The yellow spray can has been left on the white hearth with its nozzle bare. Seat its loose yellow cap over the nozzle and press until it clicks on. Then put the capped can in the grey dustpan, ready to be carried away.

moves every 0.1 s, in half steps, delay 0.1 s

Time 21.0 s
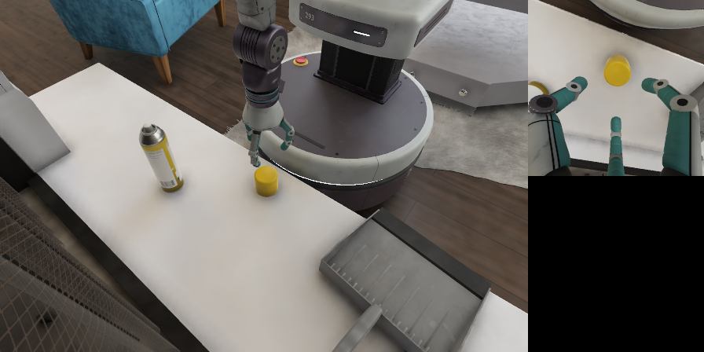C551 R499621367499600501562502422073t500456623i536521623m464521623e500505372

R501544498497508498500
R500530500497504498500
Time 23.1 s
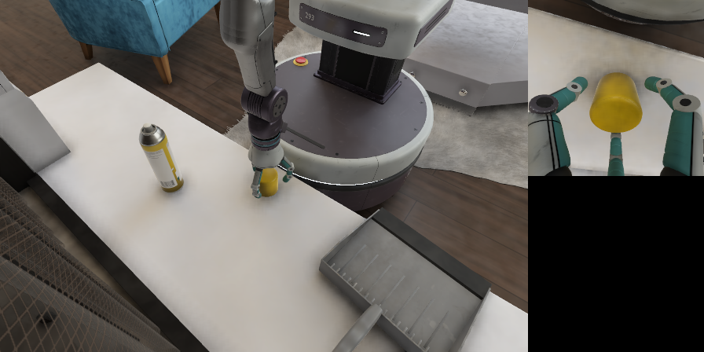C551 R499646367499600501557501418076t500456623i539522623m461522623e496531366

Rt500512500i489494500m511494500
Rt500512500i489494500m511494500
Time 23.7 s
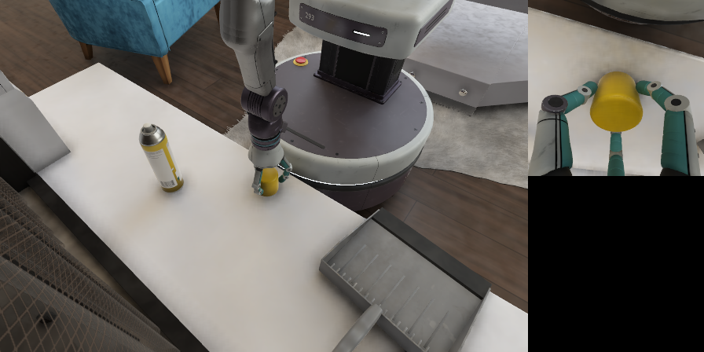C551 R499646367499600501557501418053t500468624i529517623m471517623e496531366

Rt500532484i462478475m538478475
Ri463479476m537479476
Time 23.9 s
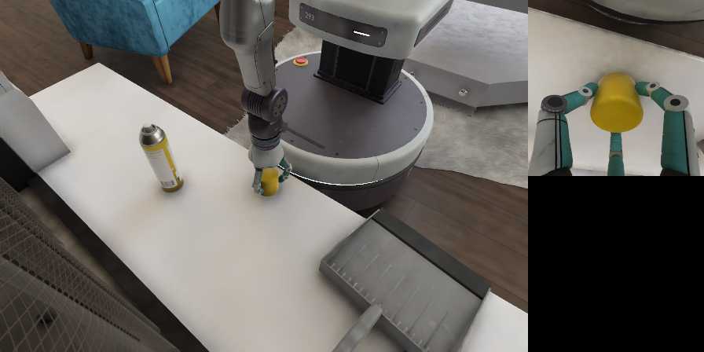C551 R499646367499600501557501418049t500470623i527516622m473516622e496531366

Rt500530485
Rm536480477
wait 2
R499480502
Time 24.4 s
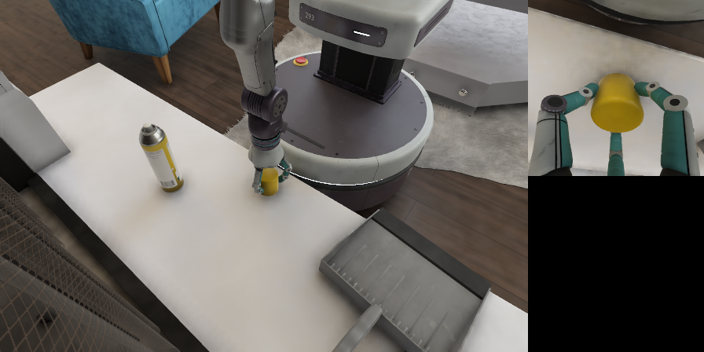C551 R499646367499600501557501418048t500471622i527516622m473515622e496531366

R499458502
R496432502
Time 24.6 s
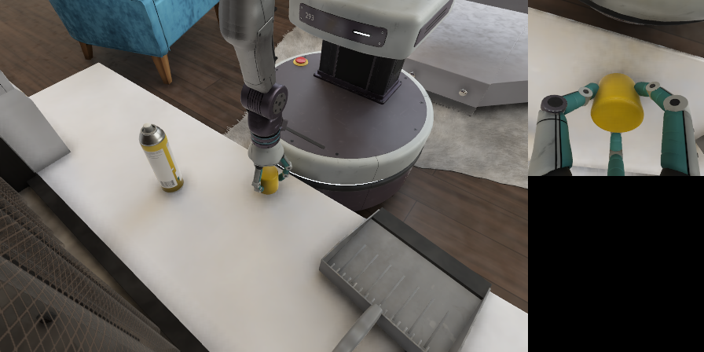C551 R499643367499600501557501418048t500471622i527516622m473515622e496530366

R492414501498502496500
R488402503498504496500
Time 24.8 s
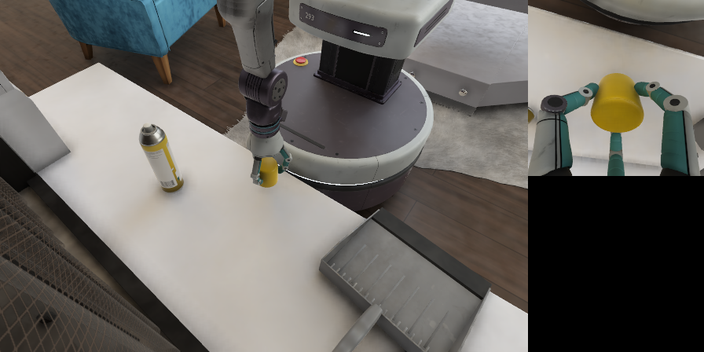C551 R498635367499600501557501418048t500471622i527516622m473515622e497523367

R488400503498504496500
R488398503498504496500
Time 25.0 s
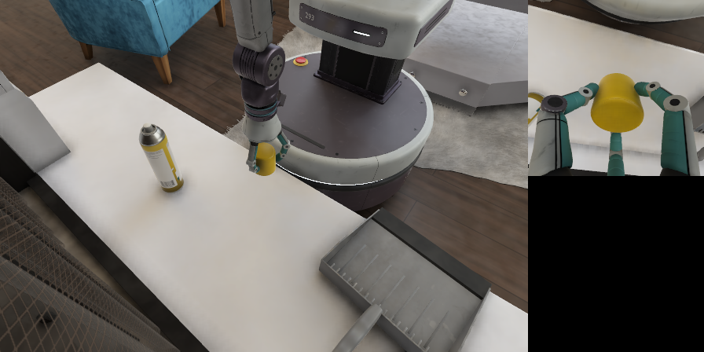C551 R497624367499600501556501417048t500471622i527516622m473515622e498512370

R485396504498506496500
R474400505497508498500
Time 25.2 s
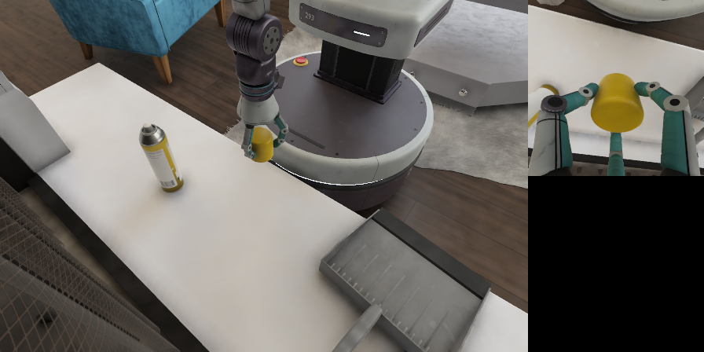C551 R496613367499600501554501416048t500471622i527516622m473515622e499502374

R458406506497512498500
R438420506498518496500
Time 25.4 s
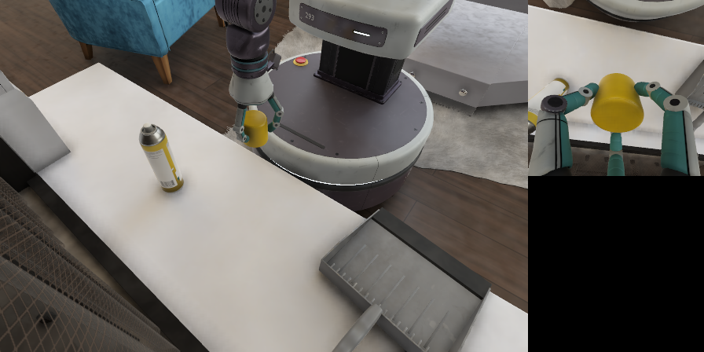C551 R493603368498600501552501414048t500471622i527516622m473515622e502492380

R420438507498522496500
R406464509497524498500
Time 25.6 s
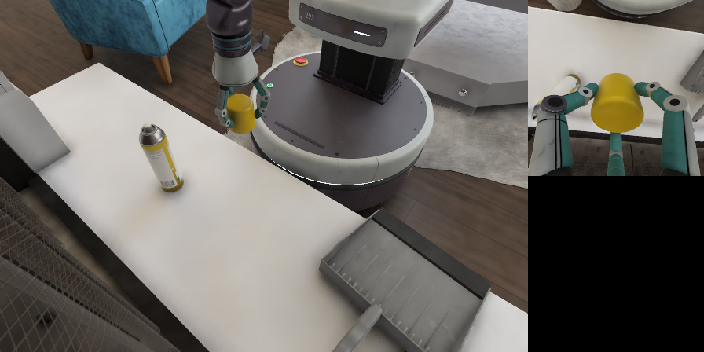C551 R485595368499600501545502411048t500471622i527516622m474515622e502486386

R397484511497524498500
R394498511497524498500
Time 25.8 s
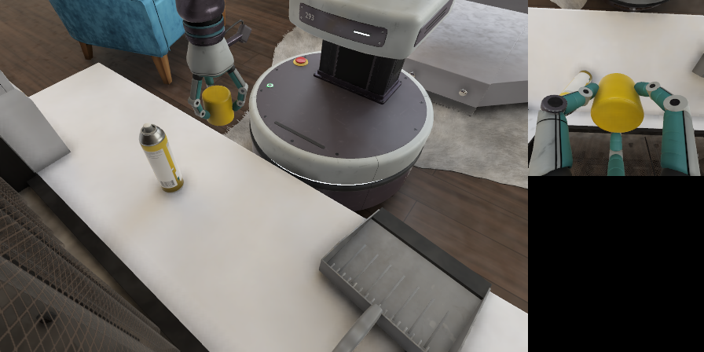C551 R475591369499600501537502407048t500471622i527516622m474515622e500485390

R396504512497522498500
R400508510496518499500
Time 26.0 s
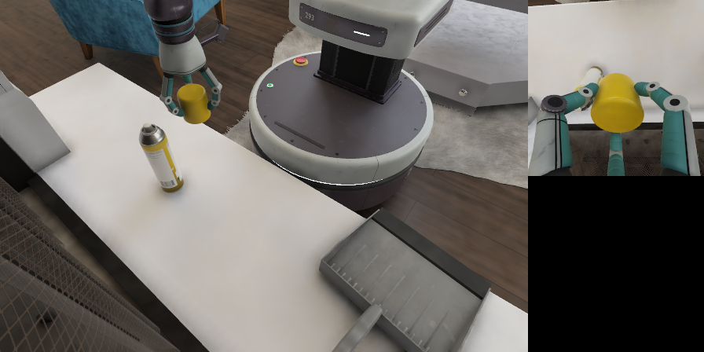C551 R464591370500600502529502404048t500471622i527516622m474515622e494488392

R408508509496516499500
R424508508496514499500
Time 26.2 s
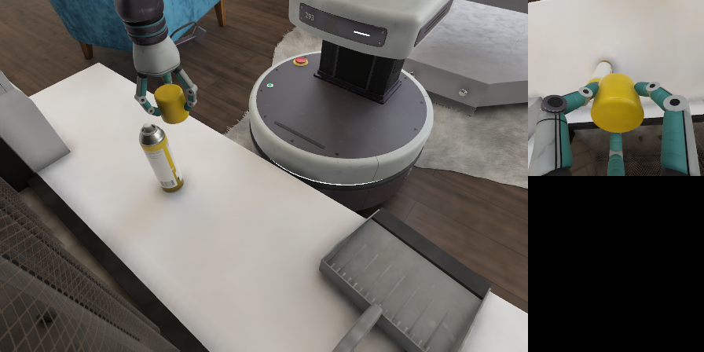C551 R454592370500600502523502403048t500471622i527516622m474515622e489493393

R440506507496510499500
R456504505496506499500
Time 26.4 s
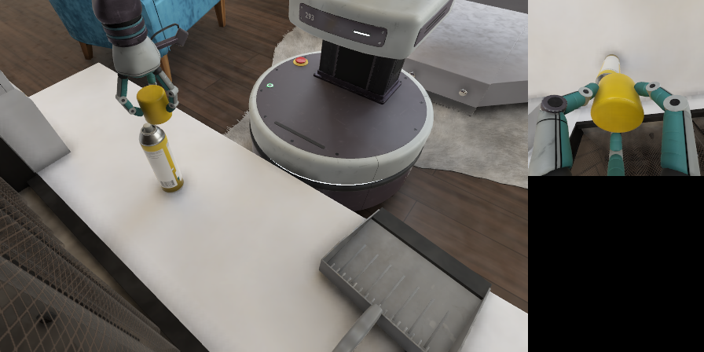C551 R446592371500600502518502402048t500471622i527516622m474515622e485498394

R472504504
R488502503496502499500
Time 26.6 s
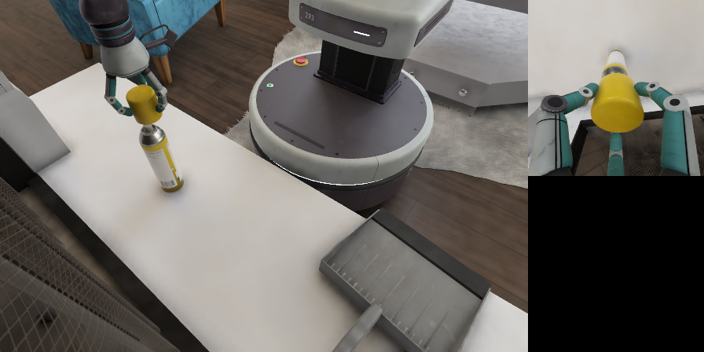C551 R442593371500600502516502401048t500471622i527516622m474515622e482501395

hold
hold
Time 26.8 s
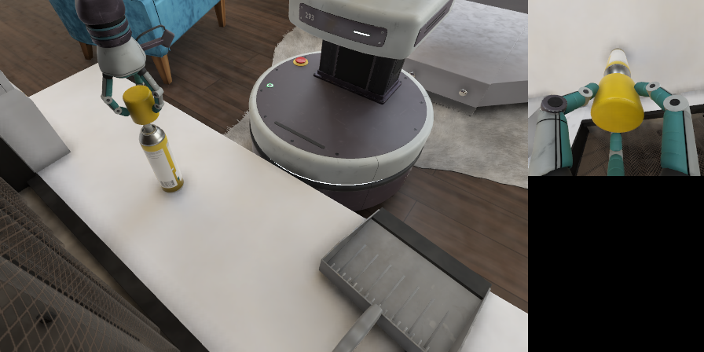C551 R441592372500600502516502401048t500471622i527516622m474515622e482502395

hold
R498514499
R497528498
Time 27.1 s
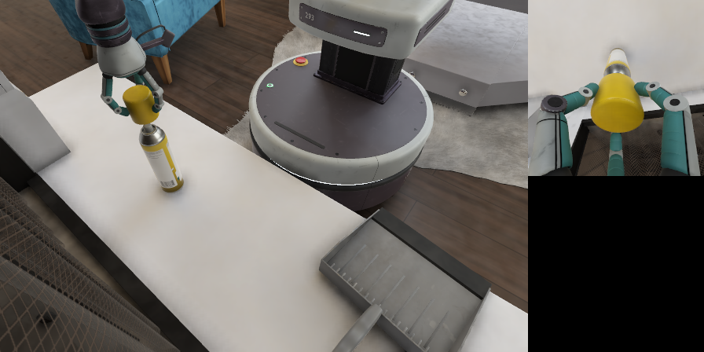C551 R441593371499600502516502401048t500471622i527516622m474515622e482502395

R497538498
R498542499
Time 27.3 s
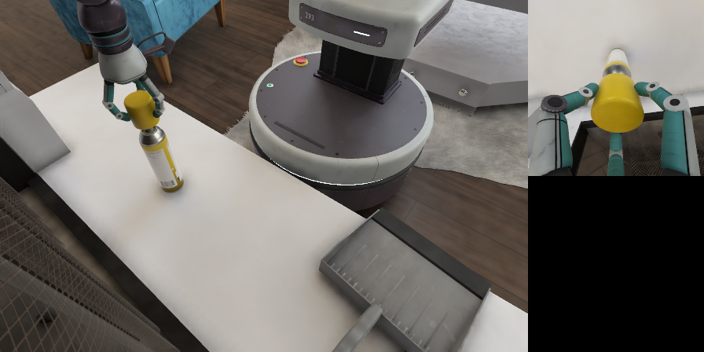C551 R440596371499600502516502401048t500471622i527516622m473515622e481504394

R500538500
R500530503
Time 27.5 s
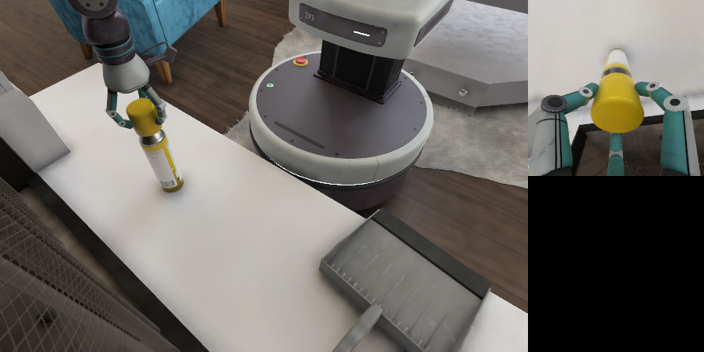C551 R440600371500600502516502401048t500471622i527516622m473515622e480507394

R500522503t500529486i463479476m537480477
R500518503m537480477
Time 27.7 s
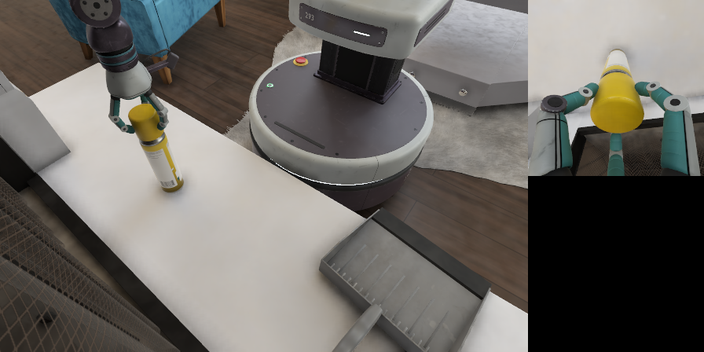C551 R440603371499600502516502401048t500471622i527516622m473516622e479509393

R499514502496498499500m537480477
R499514502i463479476m537480476
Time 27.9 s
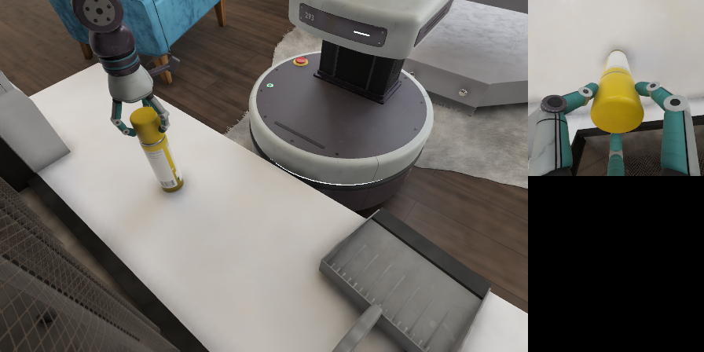C551 R440605371499600502516502401049t500470622i527516622m473516622e479510393

R500514503m538480476
R502514501m538480476
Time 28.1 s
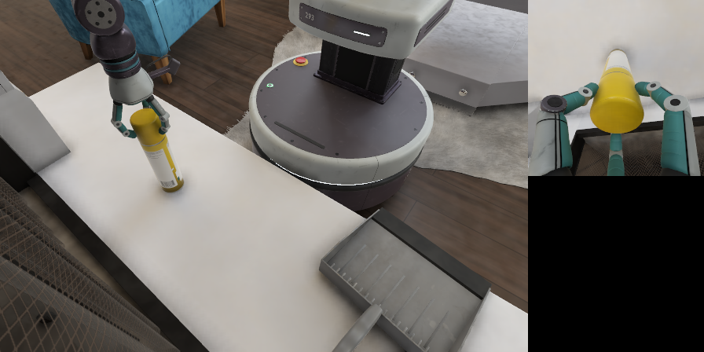C551 R440606371499600501516502401049t500470622i528516622m472516622e478511393

R502518501m538480476
R500520503m538480476
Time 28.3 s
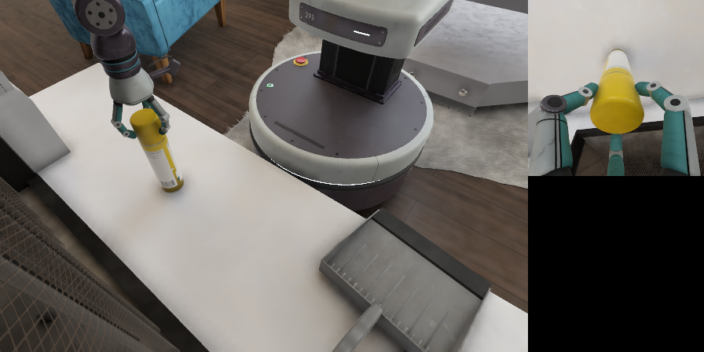C551 R440606371499600501516501401049t500470622i528516622m472516622e478511393

R502520504
hold
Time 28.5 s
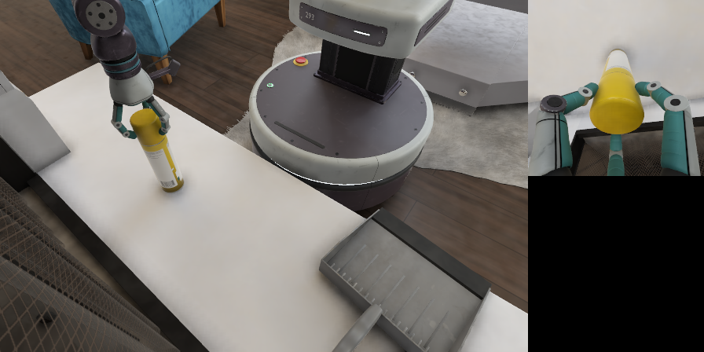C551 R440606371499600501516501401049t500470622i528516622m472516622e478512393

hold
R502510501
R503500502
R503490502
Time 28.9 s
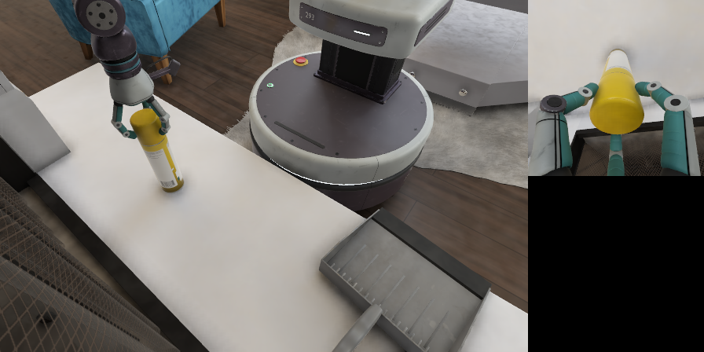C551 R440606371499600501516501401049t500470622i528516622m472516622e478512393

R500478503
R499460502
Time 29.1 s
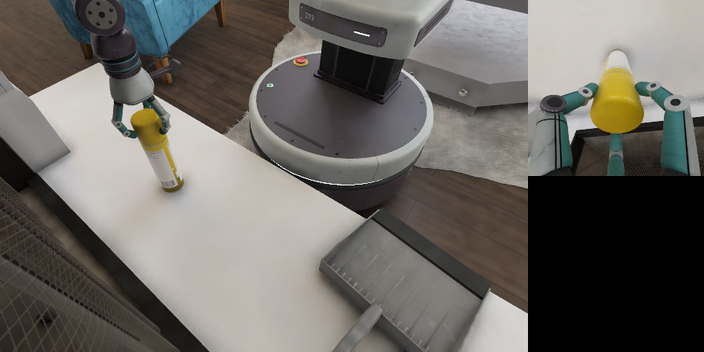C551 R441605371499600502516502401049t500470622i528516622m472516622e479511393

R500448503
R503436502
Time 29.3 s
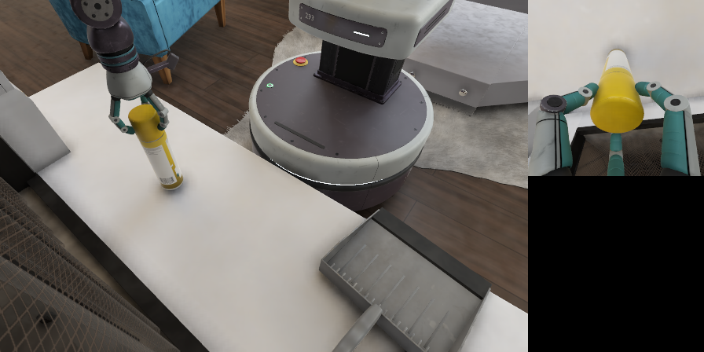C551 R440601371499600501516502401049t500470622i528516622m472516622e479508393

R508424499497498498500
R532428484497492498500
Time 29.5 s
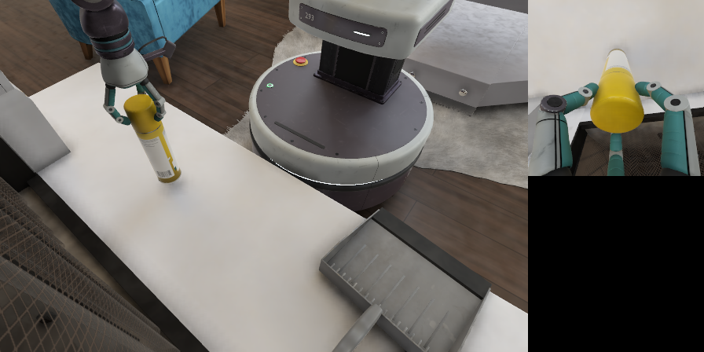C551 R441595371499600501516502401049t500470622i528516622m472516622e481504394

R561442468497486498500
R582468457497478498500
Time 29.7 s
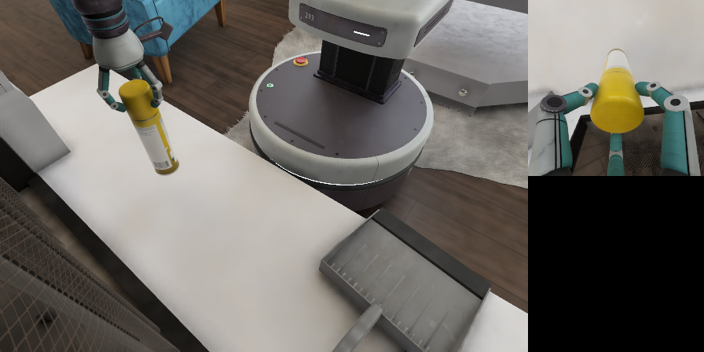C551 R443587369499600501519502402049t500470622i528516622m472516622e485498395

R590488453497474498500
R596500452498474496500
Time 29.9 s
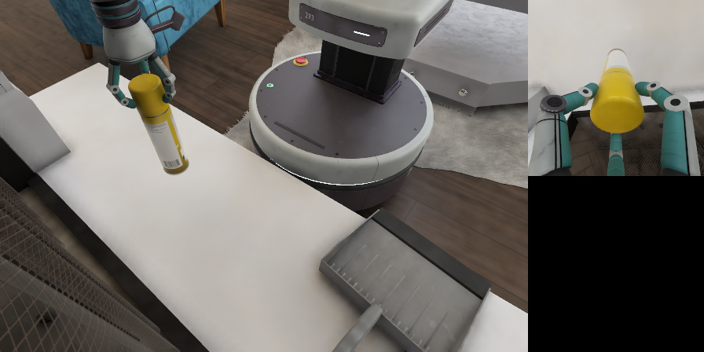C551 R452583365499600501526501403049t500470622i528516622m472516622e490492393

R596502452498472496500
R595502449497470498500
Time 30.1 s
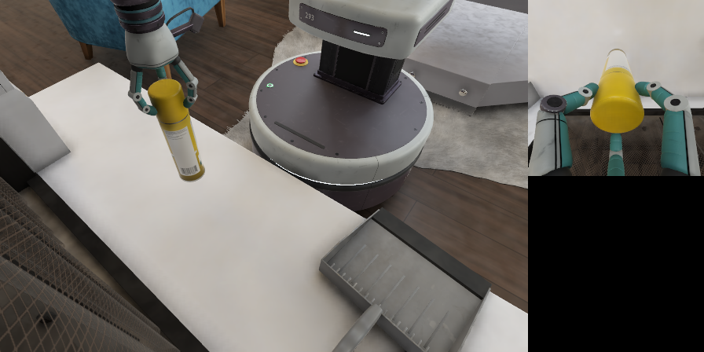C551 R462583359499600501535502406049t500470622i528516622m472516622e496489390

R595500449497470498500
R597500450498468496500
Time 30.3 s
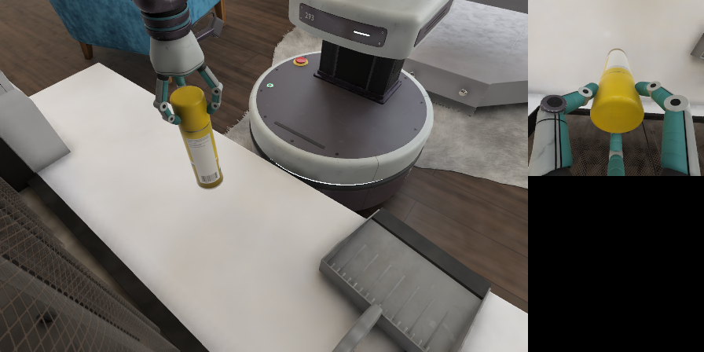C551 R472583354499600501545501411049t500470622i528516622m472516622e501487387

R597500450498468496500
R595500449497468498500
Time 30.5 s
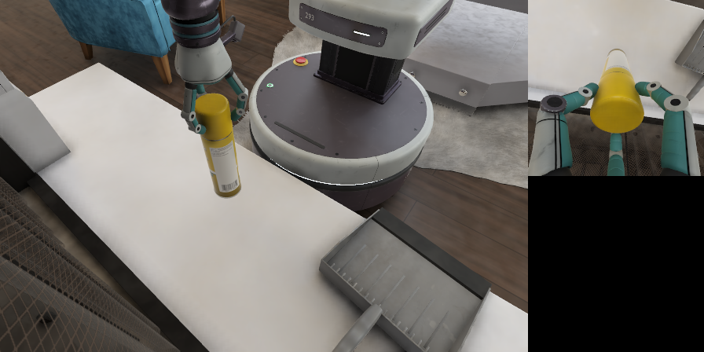C551 R482583349499600501555501416049t500470622i528516622m472516622e507485383

R594500451497468498500
R596500452500466497500
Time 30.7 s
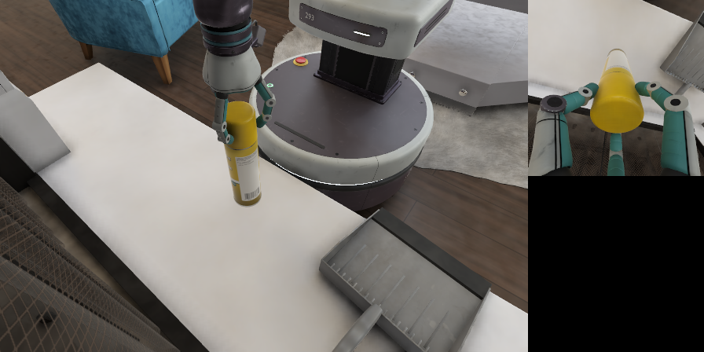C551 R492583343499600500564501423049t500470622i528516622m472516622e513484380

R597500450500466497500
R597502450500468497500
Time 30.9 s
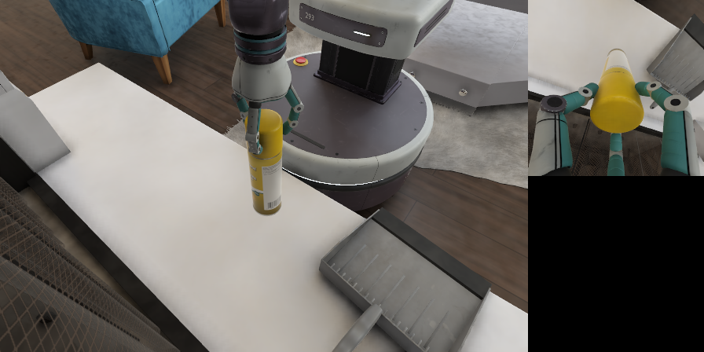C551 R502583338499600500573501432049t500470622i528516622m472516622e518484378

R597502450498468499500
R597500450498470499500
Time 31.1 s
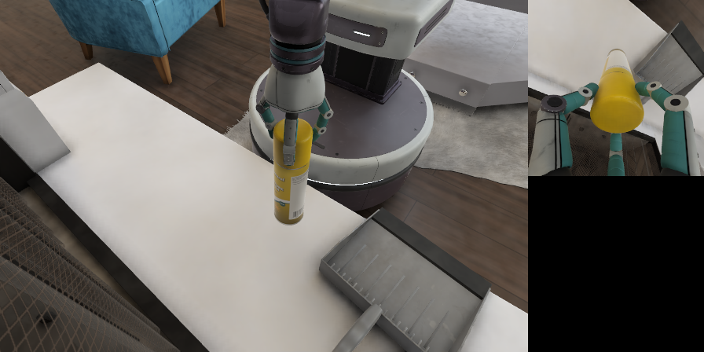C551 R512583332499600501581501441049t500470622i528516622m472516622e524485375

R597500450498470499500
R597500450498472499500
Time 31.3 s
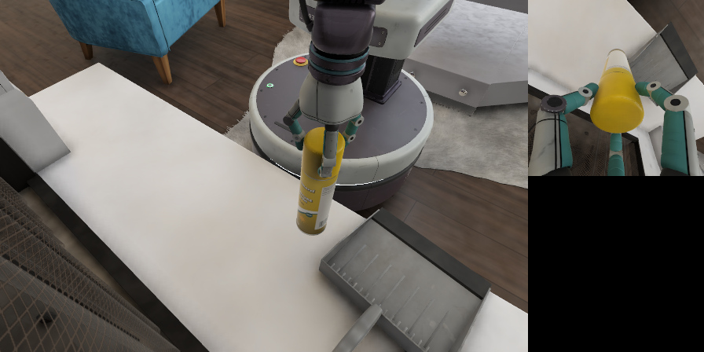C551 R522583327499600500587501450049t500470622i528516622m472516622e530486372

R597500450498472499500
R597500450498474499500
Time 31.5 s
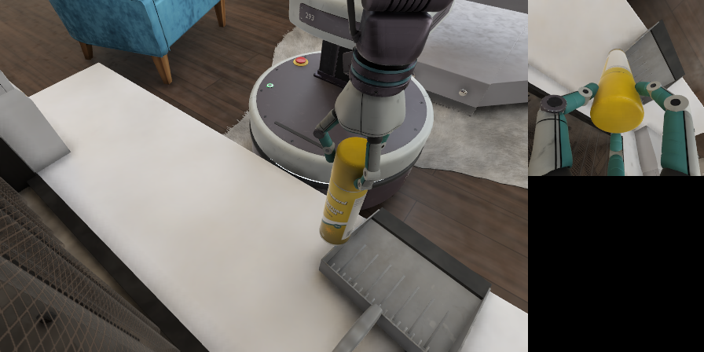C551 R532583322499600500591501460049t500470622i528516622m472516622e535488369

R594502451498476499500
R592514454498478499500
